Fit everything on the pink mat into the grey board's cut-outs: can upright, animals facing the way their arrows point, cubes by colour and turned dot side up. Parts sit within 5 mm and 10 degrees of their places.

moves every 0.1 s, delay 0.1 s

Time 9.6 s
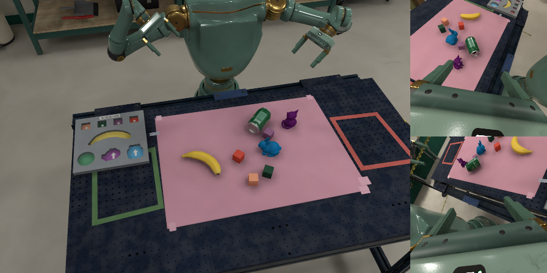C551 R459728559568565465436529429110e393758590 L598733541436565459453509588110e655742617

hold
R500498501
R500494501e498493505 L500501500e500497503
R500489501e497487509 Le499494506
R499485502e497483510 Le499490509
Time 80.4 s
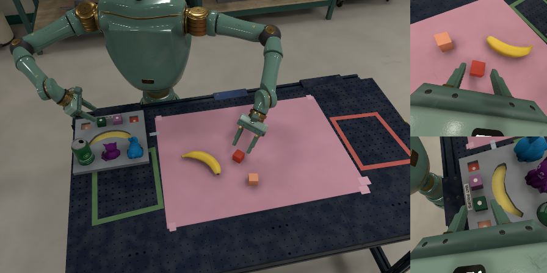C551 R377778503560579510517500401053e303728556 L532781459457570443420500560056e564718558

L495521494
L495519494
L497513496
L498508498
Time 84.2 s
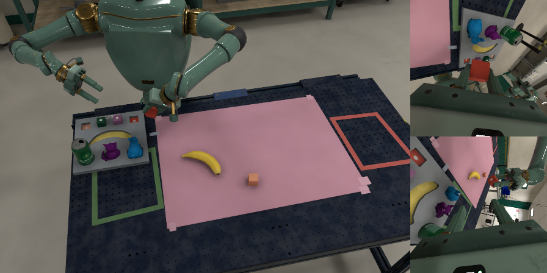C551 R396733486584541463546411506060e302728557 L440738474440576523421444476036e520692516

R512485494484493498500 L457489508516494504500
R516491493488495498500 L459490507516494504500
R520497492492496498500 L463491507515494504500
R519501493 L472493505511495504500
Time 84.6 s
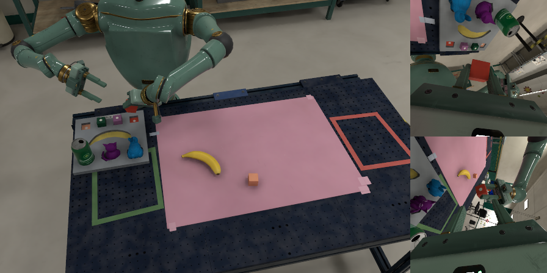C551 R402729483587532464543413526060e306731552 L423734477433566534426448456036e509695511

R515503495 L482496504507497503500
R508502498499500500500 L491498502
R503500500
L500499501500500500500
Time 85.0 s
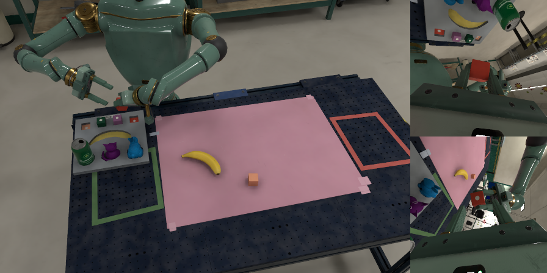C551 R407730481588531464542414527060e309732549 L418733477431562536429449451036e506696510

hold
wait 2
R503501499
R507503496
R513505493
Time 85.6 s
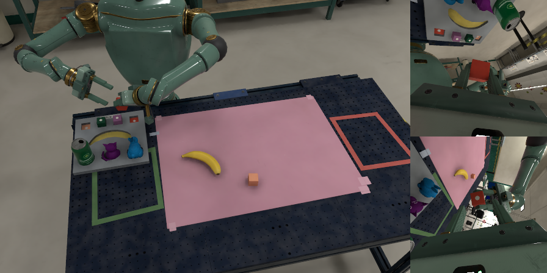C551 R407731480588531464542414527060e310732547 L418732478431562536429449451036e506696510

R517507492500501499500
R519507492
R518506493
R513504494
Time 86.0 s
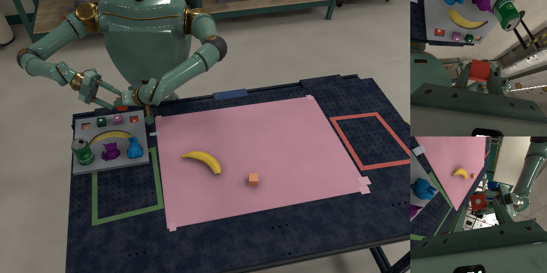C551 R414733477588531464542413527060e315734542 L418733477431562536429449451036e506696510

R508502497
R503501499
R501500501
hold
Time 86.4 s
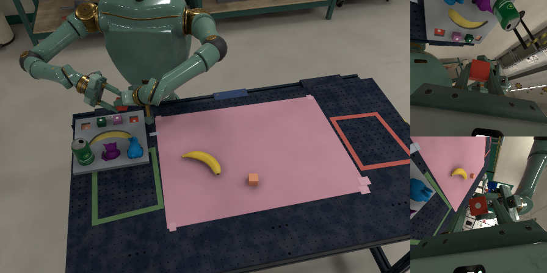C551 R417735475588531463542413527060e316734541 L418732478431562536429449451036e506696510

R500499501500500500465
hold
R500500500
hold
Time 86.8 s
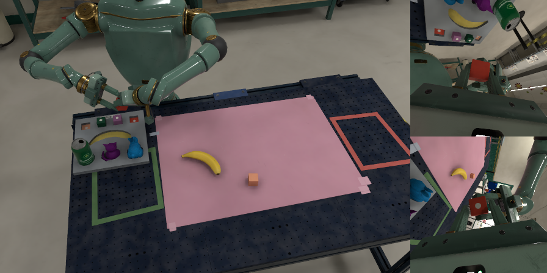C551 R417734476588531463542413527035e316734541 L418733477431562536429449451036e506696510

hold
hold
L500499501500500500523
hold
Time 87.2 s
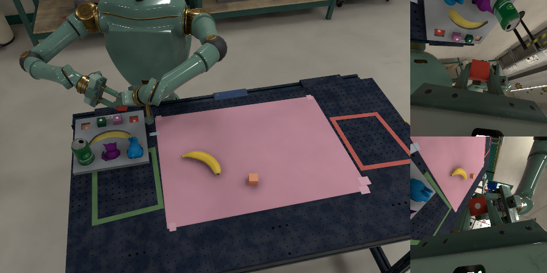C551 R417735476588531464542413527035e316734541 L418733477431562536429449451036e506696510

hold
R501499501
R499499503 L502498500
R496499507 L506495498
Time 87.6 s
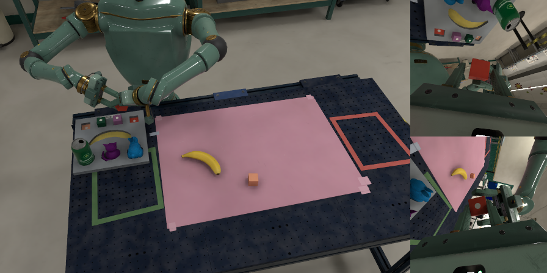C551 R417735476588531463542413527035e316734541 L418732477431562536429449451059e506696510

R493500513502501500500 L512490494
R491503517504502501500 L518485491
R491507517508504501500 L525484488498500499500
R494510514512505502500e491491508 L531489486495500497500
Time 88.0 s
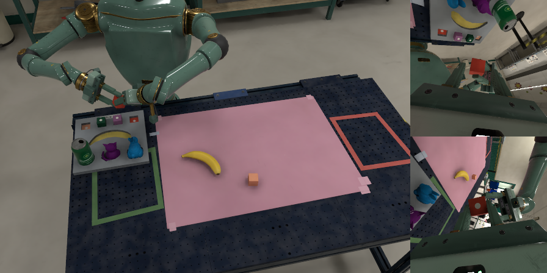C551 R414736482586534462543412520035e312733545 L425727474431563536429449452059e508694511

R497513512516506502500e494490504 L537496486491501494500
R499515510517507502500 L543504486488501492500
R499516510517508503500 L546511485486501491500
R499515509517508503500 L547513485484501490500e521489511
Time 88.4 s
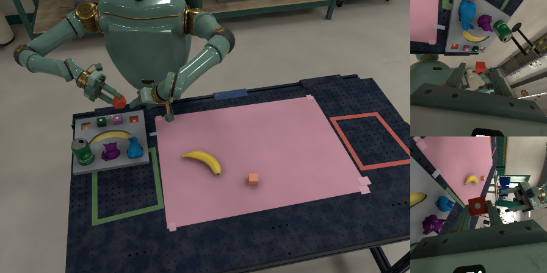C551 R413742486582545463546411495035e310730546 L443728467438574525423450460059e515690515

R498515509518508503500 L547514485484501490497
R499516509518508502500 L548515484484501490500
R499516509517508502500 L548517484484501490500
R499516509517508503500 L548518484484501489500
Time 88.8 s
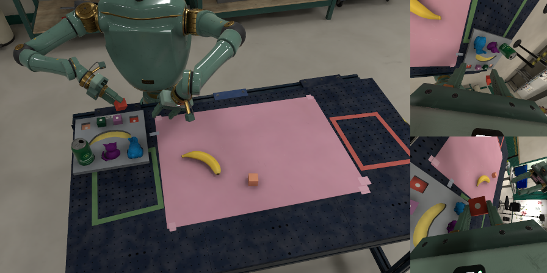C551 R412749490576556467546418467035e311729545 L462735460450586507416453473056e525688520

R499516509517508503500 L548519484484501489500
R499516510517507503500 L547519484484501490500
R499517511518507502500 L547521484484501490500
R499517512518508502500 L547522484484501490500
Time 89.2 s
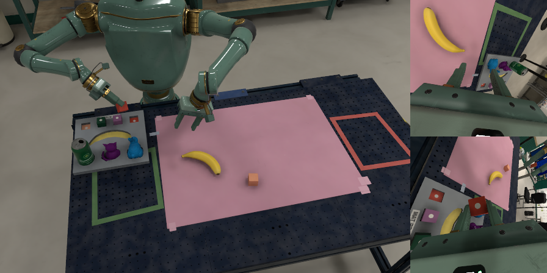C551 R412756494571566474543431442035e312729544 L483744454463592487409461484056e535690526

R499517513518508503500 L548523484484501490500
R499517513517508503500 L548523484484501490500
R499517512517508502500 L548524484484500490500
R499518512517508502500 L547525484484500490500e521520514
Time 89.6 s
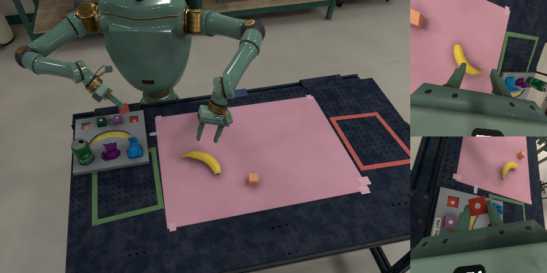C551 R412764499566573484537450422035e313730543 L503753446476591466404472493056e544695531

R499517512517507503500 L547526484484501490500e520524513
R500517512517507503500 L546526485485501490500e517524511
R500518512518508502500 L546527485485501491500e513520511
R499518512518508502500 L545528485484500491500
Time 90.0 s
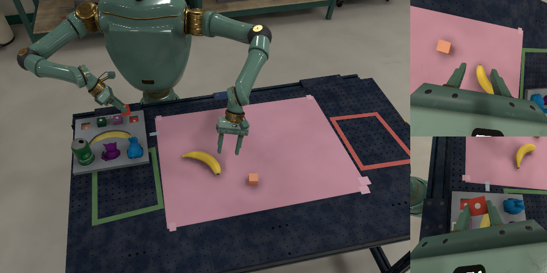C551 R411771504562578496528473408035e315732541 L522765440487584447401485499056e551704536

R499517511517508502500 L543528485484500491500
R499516510516507503500 L540527487486501491500e507524505
R500514509513506502500 L534522489489500493500
R500509507510504501500 L525515492492500495500
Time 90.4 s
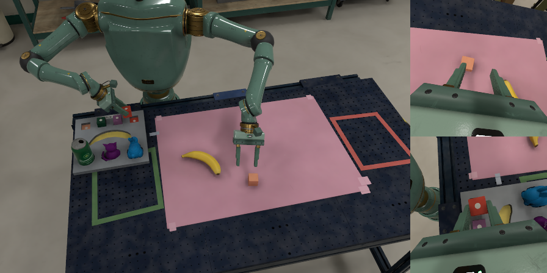C551 R411778508560579508519495402035e317735541 L539776434497573432400497502056e554712539

R499505504505502501500 L513508496494500497500
R499502502502501500500 L505503499
L501500500
R500499500500500500500
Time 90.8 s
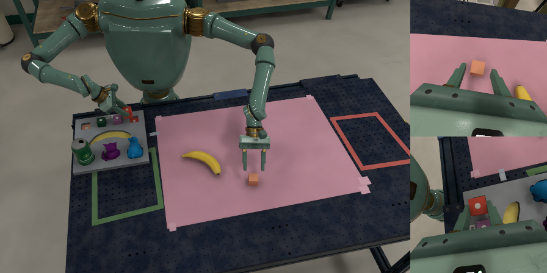C551 R411780509560579510517500401035e317736541 L542778433498570428400500502056e554714539

hold
hold
R504502501 L500503499
R508505502 L500508497
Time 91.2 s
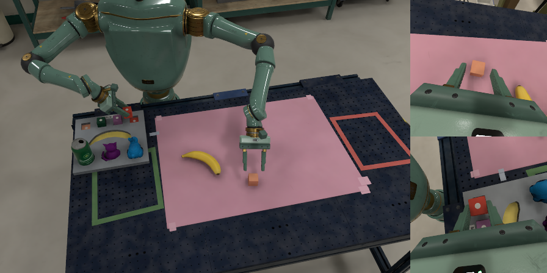C551 R412780509560579511517500401035e318736540 L542778433499570428400500502056e554714539

R510510502 L500515494500500501500
R511513502 L500520492
R508513502 L500522491
R504512501 L500519492
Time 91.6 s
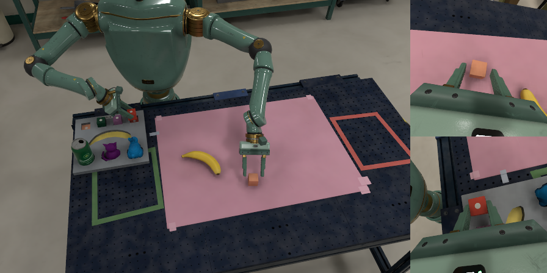C551 R416785510560579511517501401035e320739539 L542786429498570428400499502056e551718535

R501511501 L500513495
R500510501 L500507498500500500469
R500507501 L500503499
R500504500 L500501500
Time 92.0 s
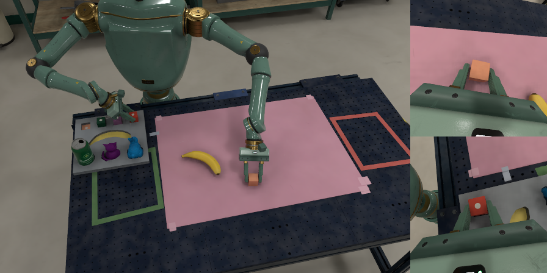C551 R416789510560579511517500401035e321741539 L542790428498570428400499502036e549721532

hold
hold
hold
R500500501500500501518
hold
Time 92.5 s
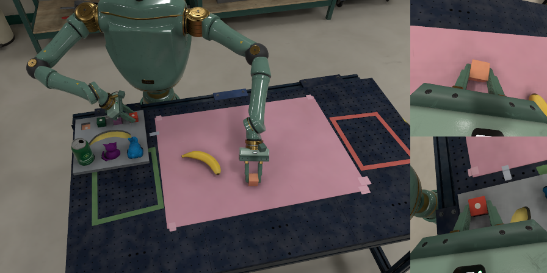C551 R416790510560579511517500401037e321741539 L542790428498570428400499502036e548721532

hold
R500499500
R499496499 L500498500
R497491499 L500494501
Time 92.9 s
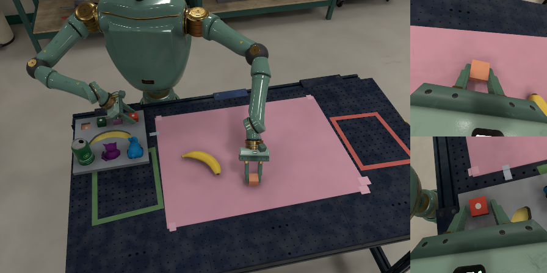C551 R416790510559580511517501401053e321741539 L542790428498570428400499502036e548721532

R494484499 L499487501
R492475499499500499500 L497480502501500501500
R492471497496498499500 L492474505503500502500
R494473494492496499500 L483473508506500504500
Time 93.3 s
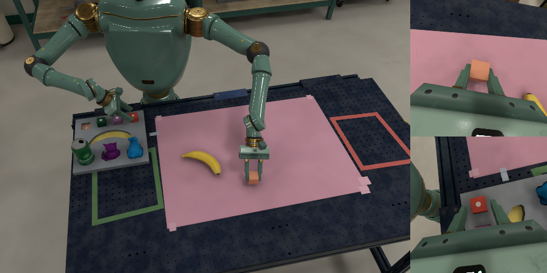C551 R414782509560579510517499401053e318736540 L542784428497571429400498502036e550717534

R498478492488494498500 L475474512510499505500
R501483491485493497500 L468477515513499507500
R502486490483492498500 L464479517514499508500
R503486489482492498500 L461481518514499509500e494483495
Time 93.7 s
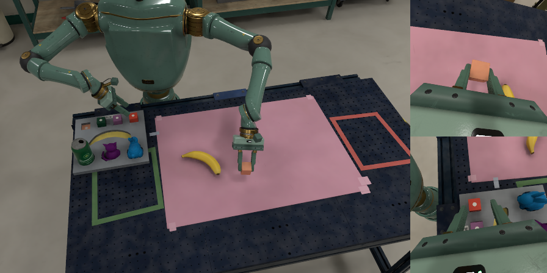C551 R413773505562579500525481405053e317732540 L531774433492579440401490500036e550711534

R504486489481492497507 L461482518515499509500e492483494
R503486489482492497500 L461483518515500509500e490486491
R503487489482492498500 L461484518515500509500
R503486489482491498500 L460484519515499510500
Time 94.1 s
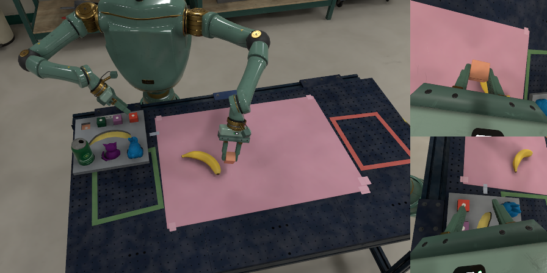C551 R414767500565575487535456417060e316731541 L515767441481588457403477496036e547704531

R503487490482491497500 L461486519515499509500
R503487490482492497500 L460486519515500509500
R503487490482492497500 L460487519515500509500
R503487490482492497500 L461488519515499509500
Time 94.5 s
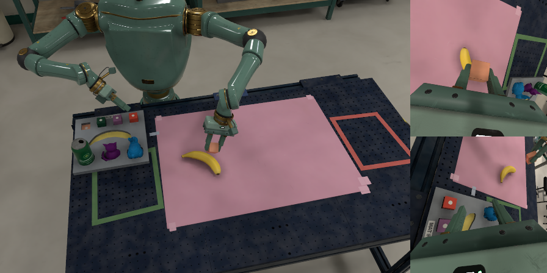C551 R415762496569569477543435437060e314731542 L498761448470592476406467489036e542702527

R504487490482492497500 L461488518515499509500
R504487490482492498500 L460489518515499510500
R503487491482492498500 L461491518515499509500
R503488491482492497500 L462491518514499509500
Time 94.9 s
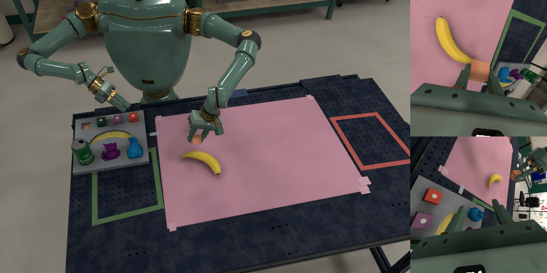C551 R417757491574559469547421462060e314731543 L482757456458591495412458479036e536701523

R503488491482492497500 L462491518514499509500
R503488491482492497500 L461492519514499509500e486502490
R504488491482492497500 L462493518514500509500e485503490
R504489491482492498500 L462494518514500509500e485505490
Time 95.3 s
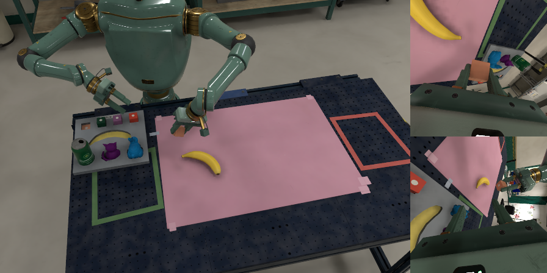C551 R418752487580548464547412490060e313733544 L466754463447584512418453469036e530702518

R504489492482492498500 L462495518514499510500
R505490492483492497500 L463496518514499510500
R509492491485493497500 L465496516514499509500
R515497490488495498500 L467497515513499508500
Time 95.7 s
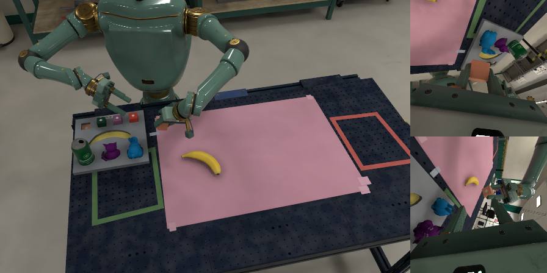C551 R420748483586536463544412518060e315736543 L450752470436572528425449458036e524706514

R518502491493497499500 L473498512510499506500
R517504493497498500500 L482498509507499505500
R512503496 L490498506504500503500
R506501498
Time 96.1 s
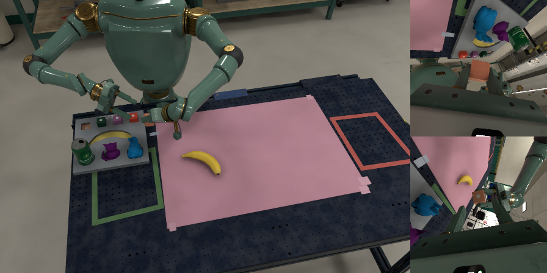C551 R427749479588532465542414528060e320738539 L440751475430562536429449451036e521709513

hold
hold
hold
R503501499
R507502497
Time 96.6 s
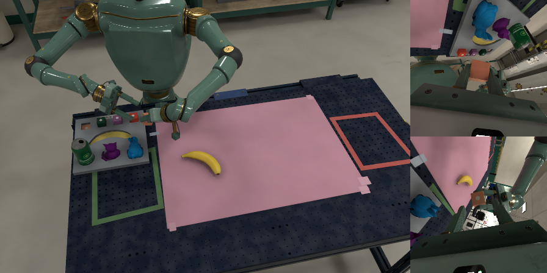C551 R428749479588532464543414528060e321738538 L440751475430562537429449451036e521709513

R513505494
R517506491
R519507491e516502488
R519506492e516501489
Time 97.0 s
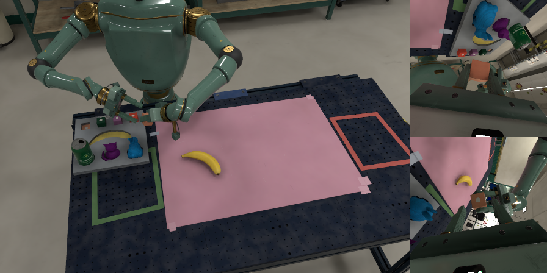C551 R434752476588532464543414528060e327739534 L440751475430562537429449451036e521709513

R514504495e512502493
R508503498e507502496
R503502500e502501499 L499500501
R501500500e501500500
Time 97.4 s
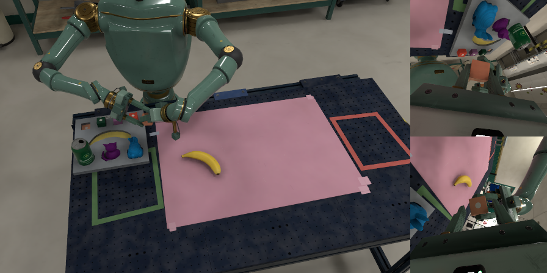C551 R439754474588532464543414528060e331740532 L440751475430562537429449451036e521709512

hold
R500499501500500499465
hold
R500500500
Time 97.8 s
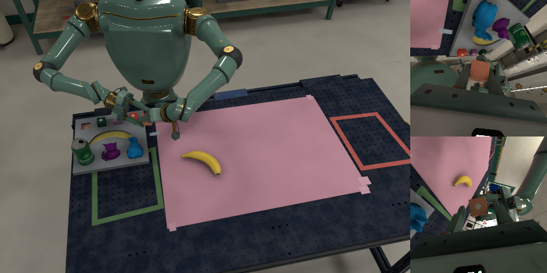C551 R439754474588531464542414528036e331740532 L439751475430562537429449451036e521709512

hold
hold
hold
L500499501500500500523
hold
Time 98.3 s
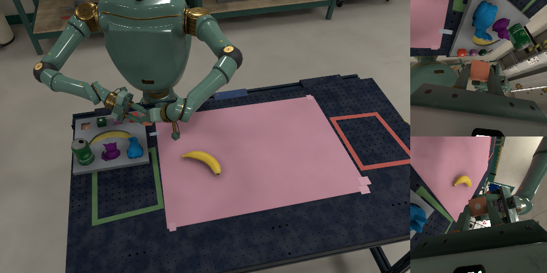C551 R439754474588531464542413528035e331740532 L439751475430562537429450451036e521709512

hold
hold
R499499502 L502498499
R497499505 L506494497
